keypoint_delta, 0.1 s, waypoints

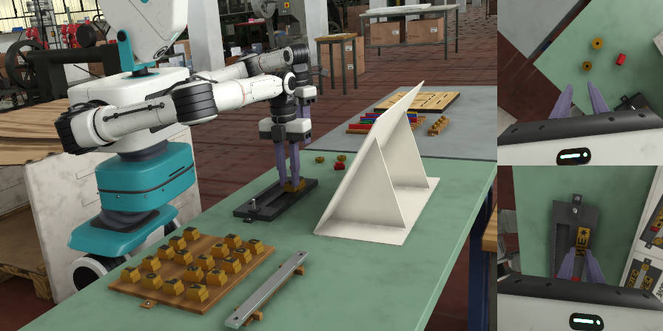R 60 460 1310, 0 100 0, 85 0 -52, 24. L 125 423 1597, 0 100 1, 43 1 -90, 38. Camera 496, -3 30 95, 99 10 0

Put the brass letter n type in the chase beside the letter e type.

R501510502509501495493501504 L500500500
